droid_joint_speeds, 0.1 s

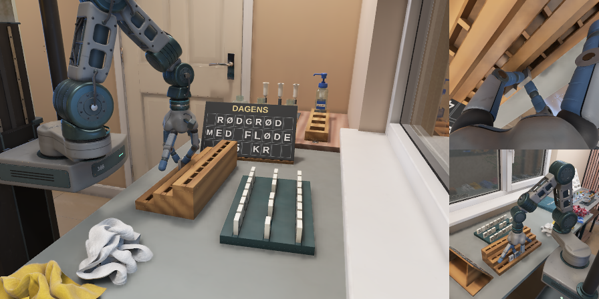R joints 33 -88 9 133 0 38 -120, 360 140 65, 0 -1 -100, -100 9 0, 7, tips 0 -12 158, 126 0 136, 0 14 159, -126 0 136. Torso joints 527. Base. Camera 718 -806 449, -21 92 -33, 97 23 1

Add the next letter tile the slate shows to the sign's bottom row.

[0.01, -0.01, -0.15, -0.01, 0.01, 0.15, 0.05, 0.94, 0.000, -0.024, -0.002, 0.000, 0.000, 0.000, 0.000, 0.025, -0.002, 0.000, 0.000, 0.000, 0.000, 0.000, 0.000, 0.00]
